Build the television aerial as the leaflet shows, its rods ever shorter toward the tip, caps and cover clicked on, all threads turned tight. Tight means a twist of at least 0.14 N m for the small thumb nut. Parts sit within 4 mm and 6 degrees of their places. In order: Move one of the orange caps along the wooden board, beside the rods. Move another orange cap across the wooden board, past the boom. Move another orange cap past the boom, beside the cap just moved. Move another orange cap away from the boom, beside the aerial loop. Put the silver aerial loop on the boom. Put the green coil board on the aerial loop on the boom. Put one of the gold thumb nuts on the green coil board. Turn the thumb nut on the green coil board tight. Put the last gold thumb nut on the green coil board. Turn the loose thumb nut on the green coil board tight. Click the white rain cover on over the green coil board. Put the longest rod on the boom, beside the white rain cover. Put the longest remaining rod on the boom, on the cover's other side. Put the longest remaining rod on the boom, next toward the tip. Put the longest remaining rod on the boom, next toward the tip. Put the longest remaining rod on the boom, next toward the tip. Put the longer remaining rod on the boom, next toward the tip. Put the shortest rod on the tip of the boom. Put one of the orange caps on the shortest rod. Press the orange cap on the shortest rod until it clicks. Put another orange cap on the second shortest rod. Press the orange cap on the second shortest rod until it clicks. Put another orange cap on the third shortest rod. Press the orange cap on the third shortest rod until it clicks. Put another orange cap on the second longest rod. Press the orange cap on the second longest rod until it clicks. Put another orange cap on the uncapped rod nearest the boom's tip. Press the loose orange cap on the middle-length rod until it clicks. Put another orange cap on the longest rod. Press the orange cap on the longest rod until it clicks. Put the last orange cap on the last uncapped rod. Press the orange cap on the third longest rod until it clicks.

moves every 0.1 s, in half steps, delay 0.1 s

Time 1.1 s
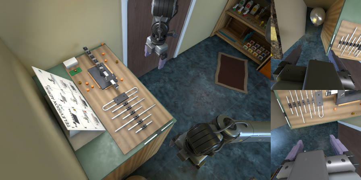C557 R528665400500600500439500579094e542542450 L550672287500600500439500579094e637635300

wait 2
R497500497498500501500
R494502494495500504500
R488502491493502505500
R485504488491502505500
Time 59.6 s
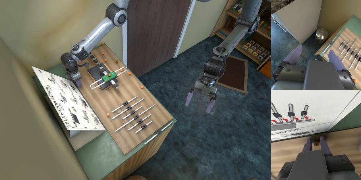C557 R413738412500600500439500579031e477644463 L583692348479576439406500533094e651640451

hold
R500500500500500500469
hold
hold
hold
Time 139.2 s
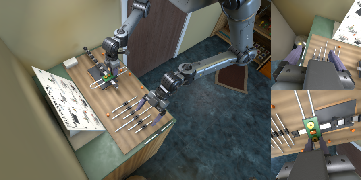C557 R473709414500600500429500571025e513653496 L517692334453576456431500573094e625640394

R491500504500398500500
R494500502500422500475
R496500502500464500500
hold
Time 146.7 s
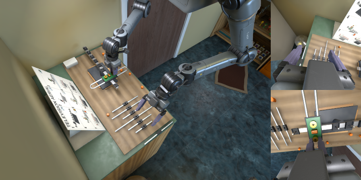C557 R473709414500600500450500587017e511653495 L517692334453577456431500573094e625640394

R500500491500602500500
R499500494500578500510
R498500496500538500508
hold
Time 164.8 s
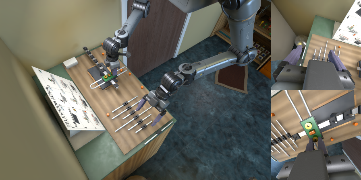C557 R474710413500600500477500597017e511653495 L517692334453576456431500573094e625640394

R498500494500558500508
R497500499500520500500
hold
hold
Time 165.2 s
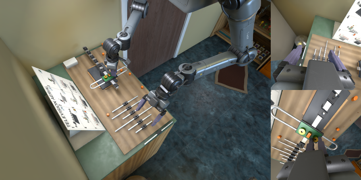C557 R473710413500600500514500599027e509653493 L517692334453576456431500573094e625640394

hold
R503500501500492500500
R502500504500456500500
R499500507500416500500
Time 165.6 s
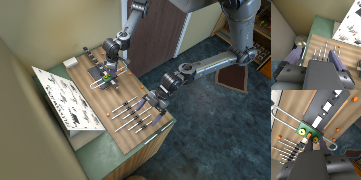C557 R473710413500600500507500600025e510653494 L517692334453576456431500573094e625640394

R499500507500400500500
R497500508500398500500
R494500507500398500500
R493500505500398500500
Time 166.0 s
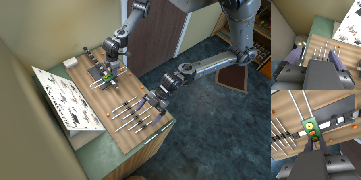C557 R473710414500600500437500577025e513653496 L517692334453576456431500573094e625640394

R493500503500398500500
R493500503500404500475
R497500503500442500500
R498500501500482500500
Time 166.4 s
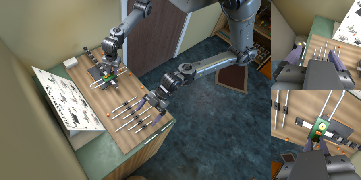C557 R471710415500600500401500516025e514653495 L517692334453576456431500573094e625640394

R500500500
hold
hold
R499500498500508500500
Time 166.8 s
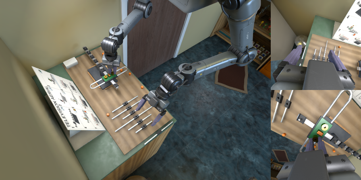C557 R472710415500600500401500513017e514653495 L517692334453576456431500573094e625640394

R504500498500544500500
R506500498500582500500
R507500495500598500500
R506500493500602500500
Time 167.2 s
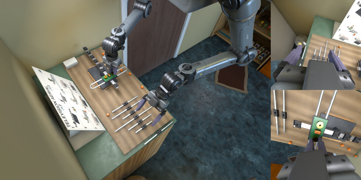C557 R473710415500600500420500561017e513653496 L517692334453577456431500573094e625640394

R503500492500602500500
R503500492500602500500
R500500491500602500500
R499500492500596500500
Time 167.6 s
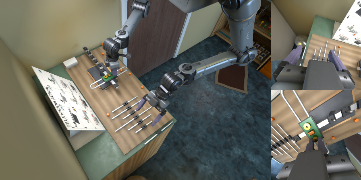C557 R474710413500600500487500599017e510653495 L517692334453576456431500573094e625640394

R498500494500560500500
hold
hold
hold
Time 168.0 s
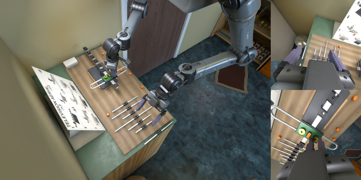C557 R474710412500600500514500599017e509653493 L517692334453577456431500573094e625640394

R498500501500498500510
R498500501500498500508
hold
hold
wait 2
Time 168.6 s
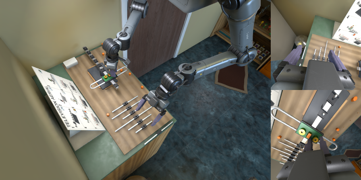C557 R473710413500600500513500599025e509653493 L517692334453576456431500573094e625640394

R501500502500476500500
R500500504500436500500
R500500509500408500500
R498500510500398500500
